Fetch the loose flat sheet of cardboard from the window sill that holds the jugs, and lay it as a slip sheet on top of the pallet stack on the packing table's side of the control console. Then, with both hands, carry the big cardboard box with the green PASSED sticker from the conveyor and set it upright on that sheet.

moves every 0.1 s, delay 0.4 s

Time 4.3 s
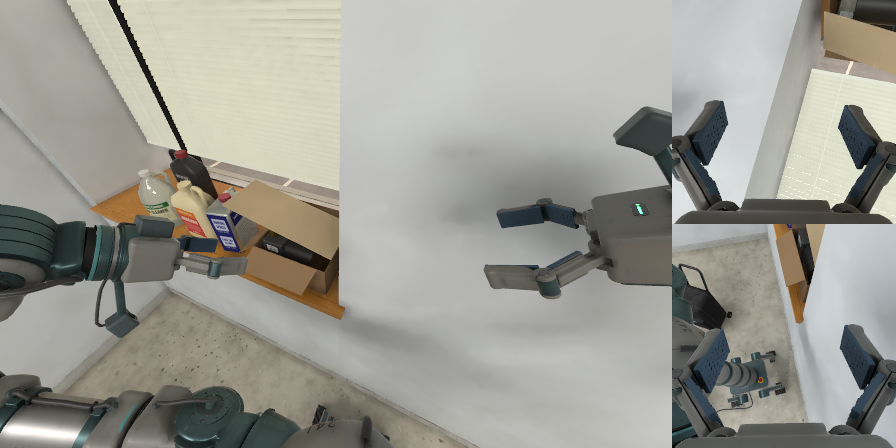C543 R552548298436562545556498583096e629578254 L459570313560563549425525561096e370589265 E520543

hold
hold
hold
E491501
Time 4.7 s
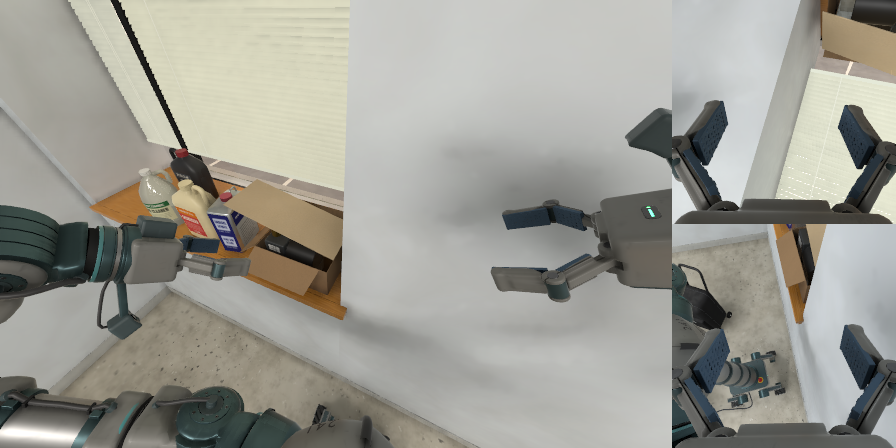C543 R554548297436562545556498583096e632579253 L461570312560563549425525561096e372587264 E520543

E469502
E442504
E426505
E431505
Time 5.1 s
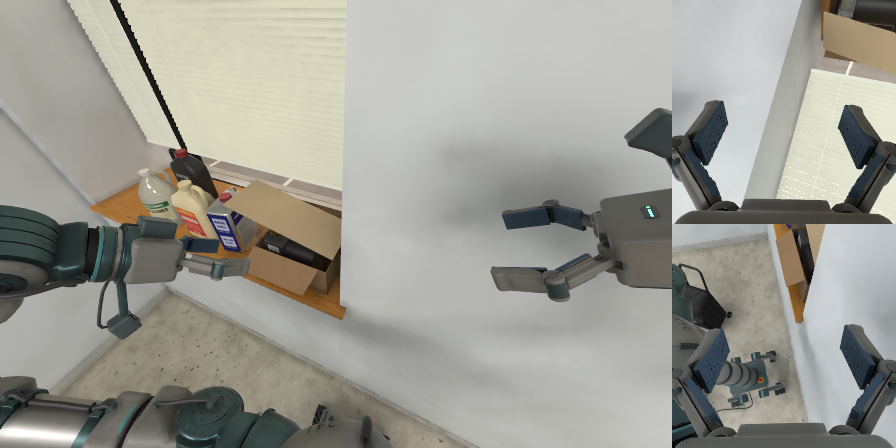C543 R554548297436562545556498583096e631579253 L460570312560563549424525561096e371587264 E520543

hold
hold
hold
hold
